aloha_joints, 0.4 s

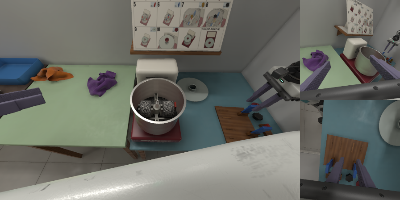R joints 86 100 -91 107 -90 85 -72, 313 -535 175, 0 1 -100, 98 -20 0, 39. L joints -19 49 43 125 -65 73 -16, 388 276 345, 51 -79 -34, -66 -62 42, 128. Torso joints 373. Base. Camera 141 -14 591, 56 -11 -82, -19 -98 0
[-0.326, 0.863, 0.746, 2.187, -1.140, 1.275, -0.273, 1.00, 1.496, 1.750, -1.583, 1.861, -1.575, 1.486, -1.259, 0.30, 0.373, 0.000, 0.000, 0.000]

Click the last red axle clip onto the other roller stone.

[-0.327, 0.860, 0.744, 2.187, -1.142, 1.275, -0.278, 1.00, 1.480, 1.835, -1.765, 1.599, -1.549, 1.291, -1.620, 0.34, 0.375, 0.000, 0.000, 0.000]
